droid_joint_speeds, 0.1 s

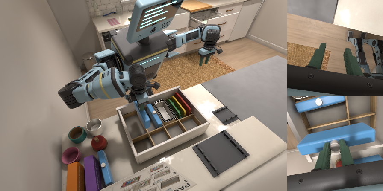R joints 131 50 -82 115 -72 104 -14, 422 -227 241, 0 -1 -100, 99 -14 0, 20. L joints 131 91 -83 136 107 -107 39, 300 390 195, 0 0 -100, -14 -99 0, 41. Torso joints 424. Base. Camera 825 -419 802, -60 32 -73, 52 85 -6

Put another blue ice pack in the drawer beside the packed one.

[0.02, -0.32, -0.11, 0.22, 0.04, -0.25, 0.50, 1.00, 0.00, -0.01, 0.00, 0.00, 0.00, 0.00, 0.00, 0.63, 0.000, 0.000, 0.000, 0.00]
